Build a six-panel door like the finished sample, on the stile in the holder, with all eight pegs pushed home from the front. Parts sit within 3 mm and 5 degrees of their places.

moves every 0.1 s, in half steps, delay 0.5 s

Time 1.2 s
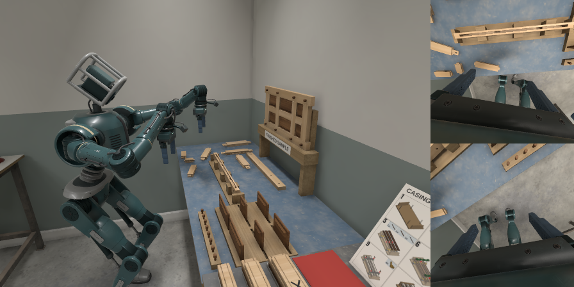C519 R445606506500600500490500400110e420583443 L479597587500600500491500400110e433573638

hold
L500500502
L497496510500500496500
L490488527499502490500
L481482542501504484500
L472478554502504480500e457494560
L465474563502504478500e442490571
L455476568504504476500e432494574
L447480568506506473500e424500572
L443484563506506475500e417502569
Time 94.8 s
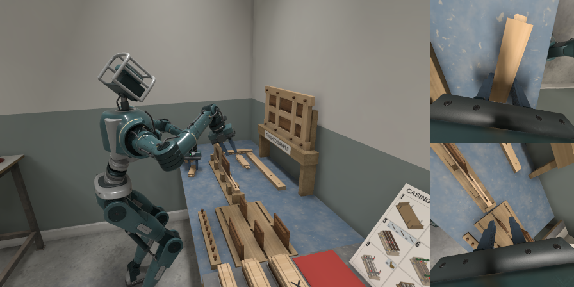C519 R516603510541591509591461485030e459577442 L459673616501600500400501505035e405609668

hold
hold
hold
L504492496498502496500
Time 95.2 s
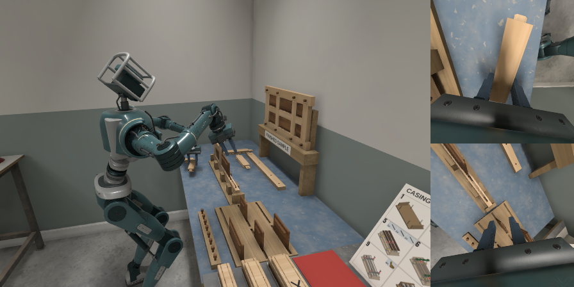C519 R516603510541591509591461485030e459576442 L459662616501600500400501505035e405603670

L509482493495504492500
L519466490491506485500
L529454484486510481500
L538440477486514475500
R500498504500502500514 L546428472483516469500
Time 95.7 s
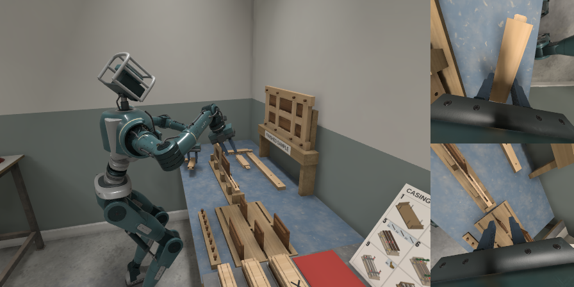C519 R516603510541591509591461485030e459576442 L459660616501600500400501505035e406603670

R496490522506504505500 L548422472483514467500
R490480545511506511500 L548424472483514467500
R484468572517510517500 L548424472485514467500
R479458592520512520500e542436547 L548424474487514465500
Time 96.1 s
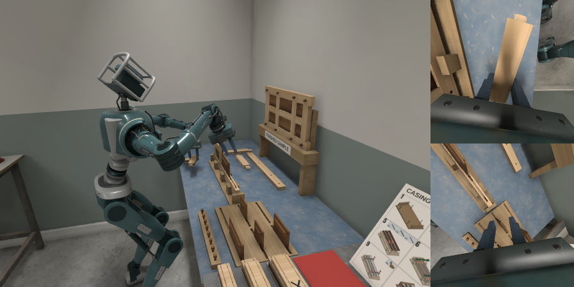C519 R516603510541591509591461485030e459576442 L464653613512599492401513510035e404600671

R476452604520514524500e543428557 L546422474487514465500
R476450604520514526500e539434561 L546424474487514465500
R476452604522514526500e535444561 L546424472487514465500
R476452602520514526500e531450564 L546422472489512463500
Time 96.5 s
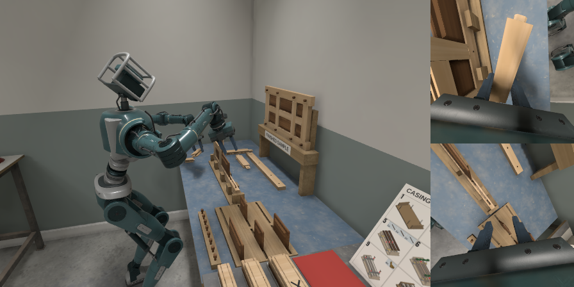C519 R515601516536592513592467480044e464571446 L474637607533592479409537518035e404598672

R474452602518514527500e530454568 L546420472489510463500
R474450602518514527500e526458570 L546420474489510463500
R476450602516514529500e524462572 L546418474491510463500
R476452602516514529500e522468576 L544420474491510463500
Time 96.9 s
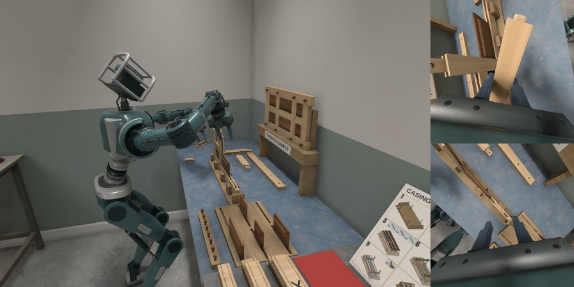C519 R510591537521595523593487467044e472557458 L483620602552579467423560522035e405596672

R476452604514514529500e518472579 L540426477491508467500
R476458598514512527500e516478575 L533442483494506472500
R476482576510508521500e512490553 L521460488496504478500
R480508548507506515500e508502527 L511476493497502486500
